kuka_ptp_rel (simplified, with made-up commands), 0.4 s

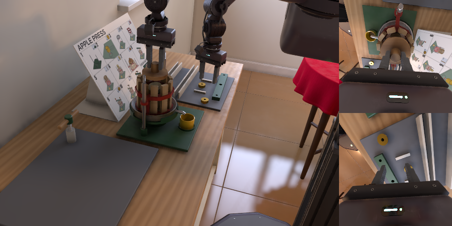R joints 82 60 -122 102 -52 -12 52, 392 -306 84, 0 1 -100, 98 -21 0, 50. L joints 96 1 -112 74 -70 11 80, 502 -36 225, 0 0 -100, 99 11 0, 27. Torso joints 825. Base. Camera 99 827 663, 31 -78 -55, -92 -40 5

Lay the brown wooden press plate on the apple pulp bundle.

L: PTP_REL {A1 -0.30, A2 -0.22, A3 -0.13, A4 -0.33, A5 0.16, A6 -0.14, A7 -0.07}
L: GRIP(22.1)
